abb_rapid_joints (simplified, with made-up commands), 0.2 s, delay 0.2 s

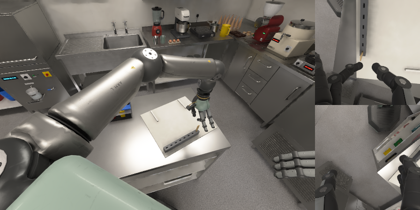R joints -17 129 29 136 -66 30 68, 377 -306 366, 0 0 -100, 0 100 0, 126, tips 0 -75 145, 23 74 147, 0 74 147, -23 74 147. L joints 94 1 -113 56 -72 20 20, 620 18 173, -6 -5 -100, 60 80 -7, 18, tips 0 18 145, 23 -99 133, 0 -17 146, -23 -100 131. Torso joints 924. Base. Head 25 47. Camera 128 32 750, 61 29 -74, 43 -90 0
T_ROB_R: MoveAbsJ [-16.6,129.1,29.2,135.8,-65.8,30.0,68.3], v10, fine, tool0;
T_ROB_R: g_MoveTo 126.1;
T_ROB_R: Set_thumb [0.0,-75.3,145.1];
T_ROB_R: Set_index [23.0,73.6,146.7];
T_ROB_R: Set_middle [0.0,73.6,146.7];
T_ROB_R: Set_ring [-23.0,73.6,146.7];
T_ROB_L: MoveAbsJ [94.2,1.1,-113.0,55.9,-72.4,20.1,19.8], v10, fine, tool0;
T_ROB_L: g_MoveTo 18.0;
T_ROB_L: Set_thumb [0.0,18.5,144.8];
T_ROB_L: Set_index [23.0,-98.8,132.5];
T_ROB_L: Set_middle [0.0,-17.2,146.3];
T_ROB_L: Set_ring [-23.0,-100.2,131.4];
Set_torso [923.9];
Set_base [0.0,0.0,0.0];
Set_head [25.4,47.2];

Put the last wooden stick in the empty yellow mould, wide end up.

T_ROB_R: MoveAbsJ [-16.8,129.3,29.4,135.9,-65.6,30.1,68.6], v10, fine, tool0;
T_ROB_L: MoveAbsJ [90.1,-7.6,-114.8,44.9,-70.7,21.3,20.3], v300, fine, tool0;
T_ROB_L: g_MoveTo 17.8;
T_ROB_L: Set_thumb [0.0,18.2,144.7];
T_ROB_L: Set_index [23.0,-102.8,128.6];
T_ROB_L: Set_middle [0.0,-17.4,146.1];
T_ROB_L: Set_ring [-23.0,-103.5,128.1];
Set_base [0.1,-0.1,0.0];
Set_head [25.3,47.2];
